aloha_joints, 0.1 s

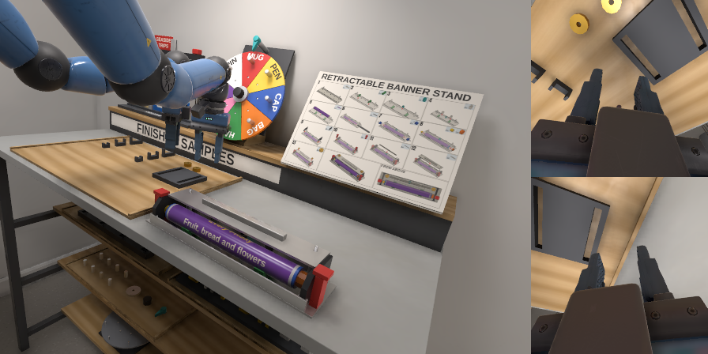R joints -21 42 57 0 -99 -10, 632 -6 1017, 0 0 -100, 51 -86 0, 42. L joints -7 37 67 0 -104 -45, 640 145 1017, 0 0 -100, -79 -61 0, 42. Torso joints 805. Base. Camera 12 -557 1258, 82 48 -32, 54 -83 15
[-0.126, 0.644, 1.165, 0.000, -1.814, -0.793, 0.44, -0.364, 0.741, 0.990, -0.002, -1.735, -0.169, 0.45, 0.805, 0.000, 0.000, 0.000]

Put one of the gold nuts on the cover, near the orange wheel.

[-0.128, 0.641, 1.173, -0.001, -1.818, -0.791, 0.44, -0.363, 0.735, 1.003, -0.002, -1.740, -0.170, 0.45, 0.805, 0.025, 0.039, 0.000]
